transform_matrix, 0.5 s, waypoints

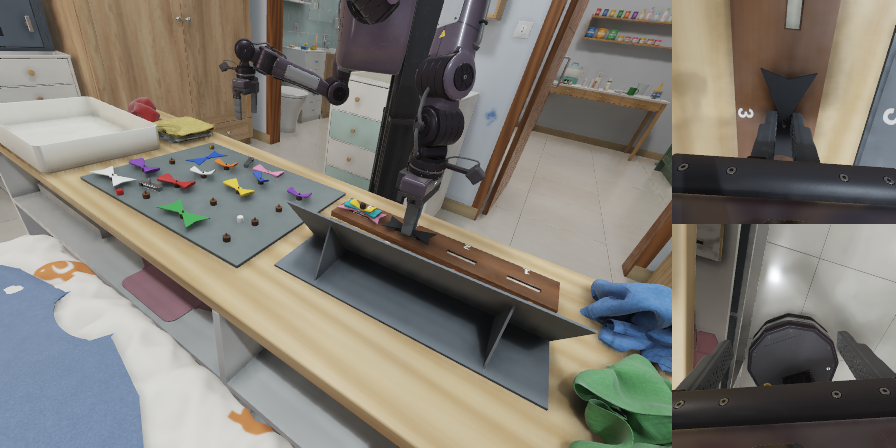R 442 -110 835, 0 0 -100, -26 -96 0, 110. L -28 576 820, 0 0 -100, 58 81 0, 14. Base. Camera 184 1130 1157, -9 -84 -53, -99 3 12
right matrix: 0.965 -0.263 -0.002 0.442 -0.263 -0.965 -0.001 -0.110 -0.002 0.001 -1.000 0.835; gripper: 0.110
left matrix: -0.811 0.585 -0.001 -0.028 0.585 0.811 -0.001 0.576 0.001 -0.001 -1.000 0.820; gripper: 0.014
base: 0.000 0.000 0.000

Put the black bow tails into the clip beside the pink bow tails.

left matrix: -0.811 0.585 -0.001 -0.027 0.585 0.811 0.000 0.576 0.001 -0.001 -1.000 0.819; gripper: 0.025
